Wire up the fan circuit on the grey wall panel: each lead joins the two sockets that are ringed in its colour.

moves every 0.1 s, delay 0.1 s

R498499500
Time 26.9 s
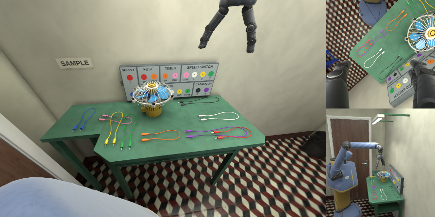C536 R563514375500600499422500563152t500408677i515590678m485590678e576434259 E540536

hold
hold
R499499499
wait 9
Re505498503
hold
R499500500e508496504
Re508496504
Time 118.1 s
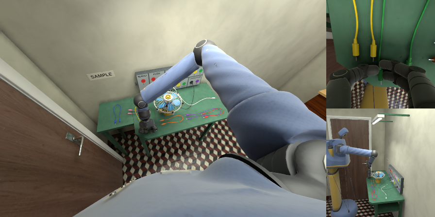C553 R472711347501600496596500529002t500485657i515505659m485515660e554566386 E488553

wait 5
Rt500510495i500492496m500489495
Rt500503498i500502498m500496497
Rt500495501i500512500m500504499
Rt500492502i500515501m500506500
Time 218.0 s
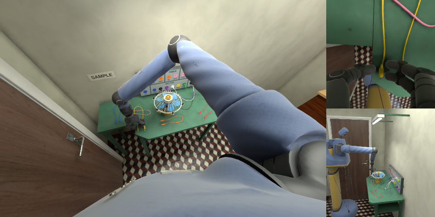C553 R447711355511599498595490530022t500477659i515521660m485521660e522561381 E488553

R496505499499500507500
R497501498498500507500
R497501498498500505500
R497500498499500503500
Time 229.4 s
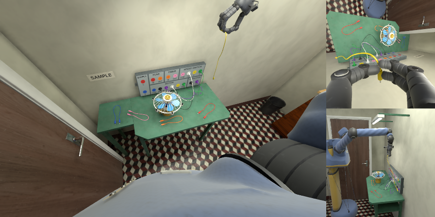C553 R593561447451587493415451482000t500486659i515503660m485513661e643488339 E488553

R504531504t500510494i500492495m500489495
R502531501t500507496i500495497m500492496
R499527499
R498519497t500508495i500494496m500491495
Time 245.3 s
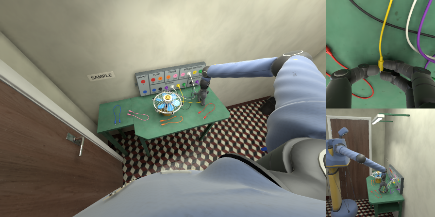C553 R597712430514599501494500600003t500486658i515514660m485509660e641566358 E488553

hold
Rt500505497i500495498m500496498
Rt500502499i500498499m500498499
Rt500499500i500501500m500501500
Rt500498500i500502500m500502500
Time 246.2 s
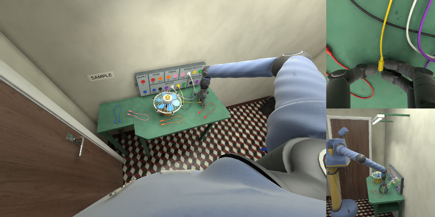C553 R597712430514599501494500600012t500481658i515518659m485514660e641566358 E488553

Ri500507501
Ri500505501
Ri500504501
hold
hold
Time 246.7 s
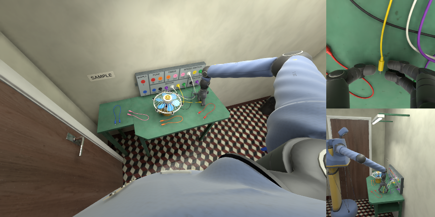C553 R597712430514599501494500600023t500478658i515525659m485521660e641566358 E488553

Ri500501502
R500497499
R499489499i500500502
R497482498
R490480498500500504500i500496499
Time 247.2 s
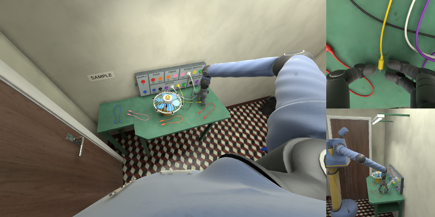C553 R597709430514599501494500600023t500478658i515526661m485521660e642565358 E488553

R483484498500500508500i500496499
R484491499500500507500
R489498499499500505500
R494500499
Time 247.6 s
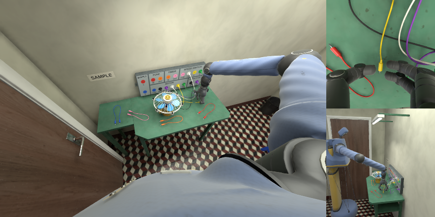C553 R591705430506600501494500600021t500478658i515522660m485521660e645563356 E488553

hold
R499499499
hold
hold
hold
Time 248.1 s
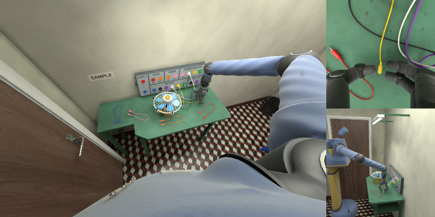C553 R590705430505600500494500600021t500478658i515522660m485521660e645564355 E488553

R499505499500502500500
R499511500500504500500
R499514500501504500500e492508506
R499511500501502500500e494506504
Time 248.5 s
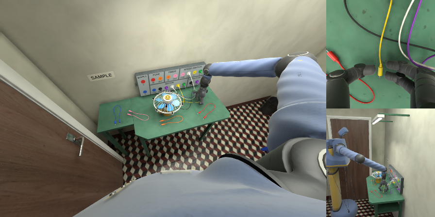C553 R590709430504600500498500600021t500478658i515522660m485521660e644566356 E488553

R498507499
R499504498
hold
Ri500499500
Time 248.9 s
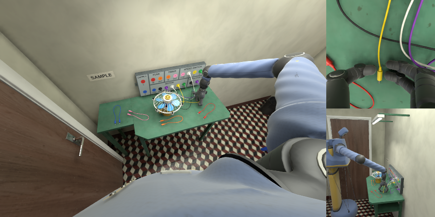C553 R590712430504600500498500600021t500478658i515522660m485521660e643567357 E488553

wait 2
Rt500504500i500495500m500495500
R499499499
Rt500504500i500495500m500495500
Rt500503500i500495500m500495499
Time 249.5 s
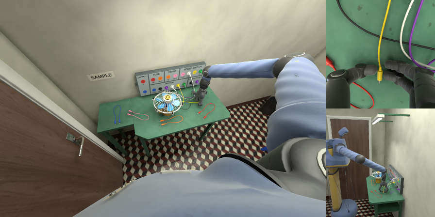C553 R590712430504600500498500600013t500481658i515517660m485517660e643567357 E488553

Rt500503500i500495500m500495499
Rt500503500i500495500m500495500
Rt500499500i500495500m500499500
Ri500496500m500501500
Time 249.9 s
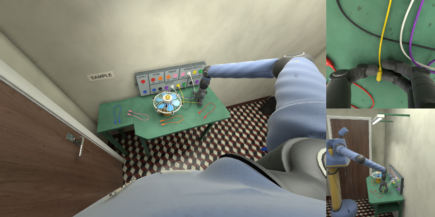C553 R590712430504600500498500600006t500484659i515511660m485512660e643567357 E488553

Ri500495501
Ri500496500
Ri500495500
Rt500503499i500499499m500498499
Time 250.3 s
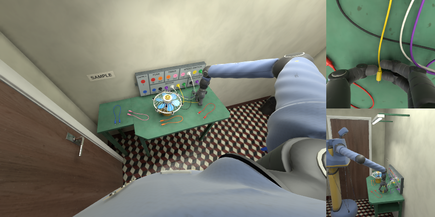C553 R590712430504600500498500600005t500482659i515507660m485513660e643567357 E488553

Rt500509496i500496497m500494497
Rt500513493i500493495m500490495
Rt500509496i500494497m500492497
Rt500508496
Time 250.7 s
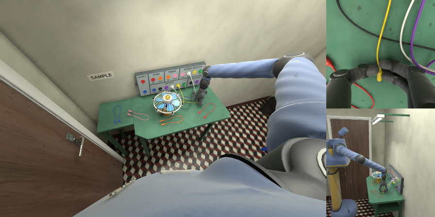C553 R590712430504600500498500600000t500486657i515504658m485512659e643567357 E488553

hold
Rt500509495i500494497m500491496
hold
hold
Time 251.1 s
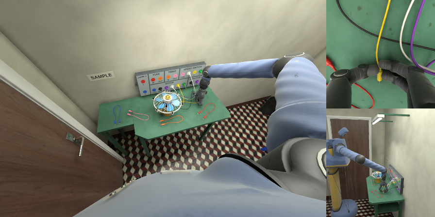C553 R590712430504600500498500600000t500486658i515504659m485512660e643567357 E488553

hold
hold
R500499498
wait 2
R499499499
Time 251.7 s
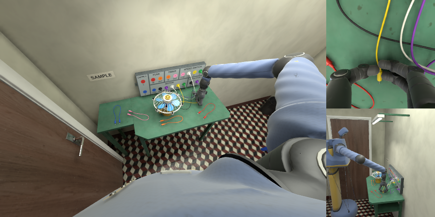C553 R590712430504600500498500600000t500486658i515503659m485512660e643567357 E488553

hold
hold
Rt500510495i500493496m500490496
hold
Rt500512494i500492496m500489495
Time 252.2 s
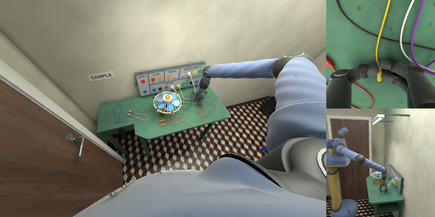C553 R590712430504600500498500600000t500486658i515503659m485512660e643567357 E488553

R500497499500499500500t500513492i500491494m500488494
R502488499500494500500
R505476499500487500500t500513492
R508460499500479501500
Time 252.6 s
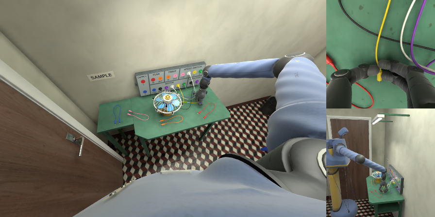C553 R590711430505600500495500600000t500487658i515503659m485512660e643566356 E488553

R511448499500473501500e515470491
R512440500499468500500
R510435504499464500500
R505434511499462500500
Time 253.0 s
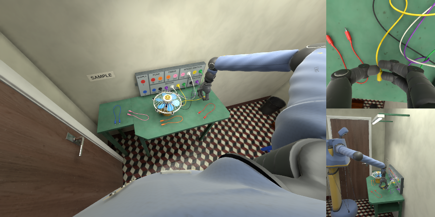C553 R595688431503600502452500588000t500487658i515503659m485512660e652551350 E488553

R498436520499461500500e496469503
R490441529498461500500e483469514
R485447536499461500500e472471522
R482464543499461499500
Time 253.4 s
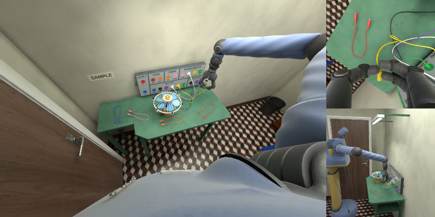C553 R595665439501600503416499554000t500487658i515503659m485512660e651541351 E488553

R481481548500461499500
R481498548500465499500
R483508544500470499500
R486510535500477500500
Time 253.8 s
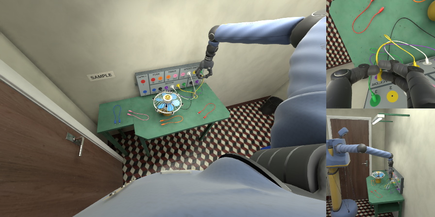C553 R587656458500600501400500501000t500487658i515503659m485512660e634534363 E488553

R490508524501483500500e467506519
R494505513502490500500
R497501507502494499500
R499500502
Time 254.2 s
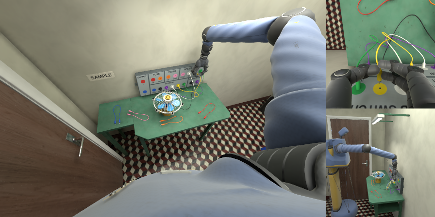C553 R583660470499600501404499474000t500487658i515503659m485512660e620535371 E488553

hold
R499499499
hold
hold
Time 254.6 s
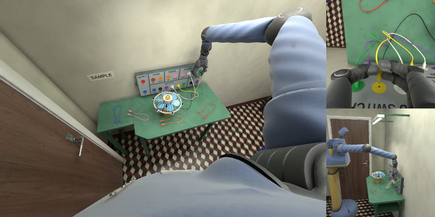C553 R582661471500600502404500472000t500487658i515503659m485512660e619536371 E488553

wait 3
R500498498
hold
hold
R499498498
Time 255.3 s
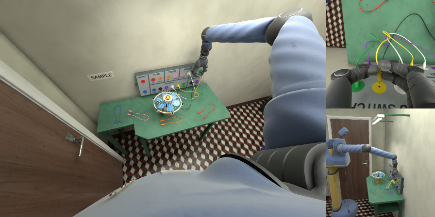C553 R583661471500600502404500472000t500487658i515503659m485512660e619536371 E488553

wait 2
R498499502501500501500
R497499505503500501500
R498499504
R498499502502501500500
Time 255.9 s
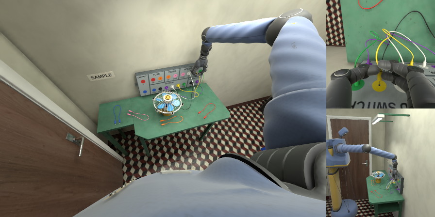C553 R582661473499600504404500472000t500487658i515503659m485512660e620536371 E488553

R497500502
R498501502501500500500
R498502502
R498502502
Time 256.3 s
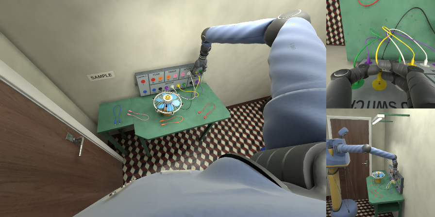C553 R582662474499600506404500473000t500487658i515503659m485512660e619537371 E488553

R498500503
R498498503
R497497504
R497498505
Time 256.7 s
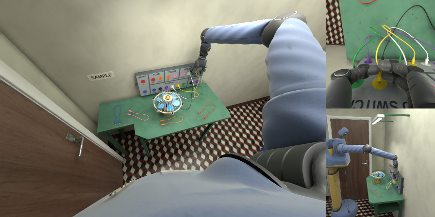C553 R581663476498600506404500473000t500487658i515503659m485512660e617538373 E488553

R497498507
R496498508
R497497508
hold
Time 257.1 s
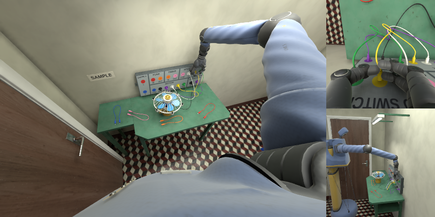C553 R580663478499600505404500473000t500487658i515503659m485512660e615539374 E488553

R497497503
R498498501
hold
R498497501
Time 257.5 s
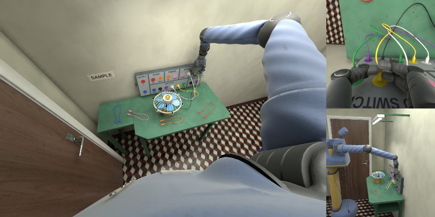C553 R581663478498600506404500473000t500487658i515503659m485512660e615539374 E488553

hold
hold
R498497500
R498497498
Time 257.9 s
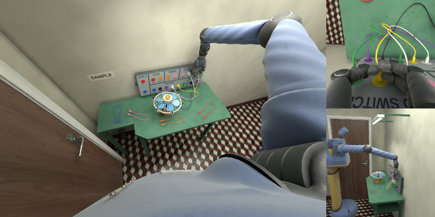C553 R580663478498600506404500473000t500487658i515503659m485512660e615539374 E488553

R498497500
R498497502
R497497506
R496497509
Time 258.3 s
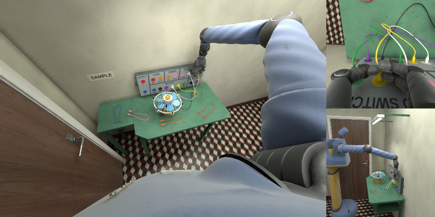C553 R580663478498600506404500473000t500487658i515503659m485512660e615539374 E488553

R496497509
hold
R498498501
R499498498
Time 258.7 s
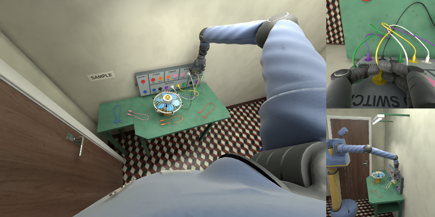C553 R580663479499600506404500473000t500487658i515503659m485512660e613539375 E488553

R499498497
hold
hold
hold
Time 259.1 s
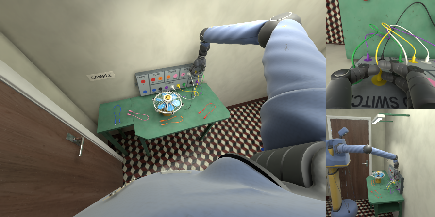C553 R580663478498600506404500473000t500487658i515503659m485512660e615539374 E488553

R499497498
hold
hold
hold
Rt500512493i500493496m500489495
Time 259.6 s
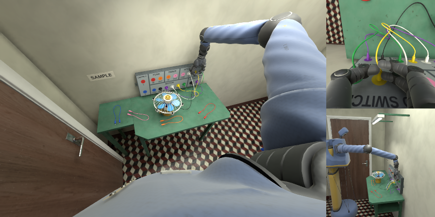C553 R580662478498600506404500473000t500487659i515503659m485512660e615539373 E488553

Rt500505496i500501499m500496497
Rt500496499i500513501m500505499
Rt500491500i500518501m500509500
Rt500491500i500516501m500509500
Rt500494501i500508501m500506501
